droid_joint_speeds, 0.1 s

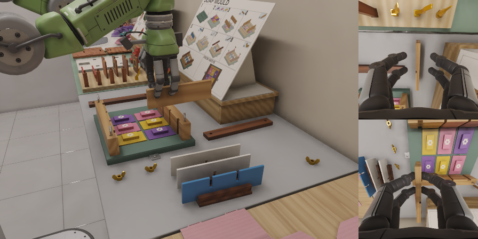R joints -9 -18 61 73 113 155 33, 459 -137 161, 1 0 -100, 0 100 0, 5, tips 19 -10 146, 18 11 146, -18 11 146, -18 -11 146. L joints 10 13 37 50 137 123 -53, 573 287 86, 0 0 -100, 100 0 0, 48, tips 18 32 146, 18 -32 146, -18 -32 147, -18 32 147. Torso joints 782. Base. Camera 256 -749 407, 33 83 -45, 93 -38 -1

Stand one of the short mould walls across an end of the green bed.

[-0.20, -0.72, 0.05, 0.71, -0.11, 0.09, 0.21, 1.00, 0.000, 0.000, 0.000, 0.000, 0.000, 0.000, 0.000, 0.000, 0.000, 0.000, 0.000, 0.000, 0.00, 0.02, -0.01, -0.01, 0.01, -0.01, 0.00, 0.62, 0.000, 0.000, 0.000, 0.000, 0.000, 0.000, 0.000, 0.000, 0.000, 0.000, 0.000, 0.000, 0.000, 0.000, 0.000, 0.00]
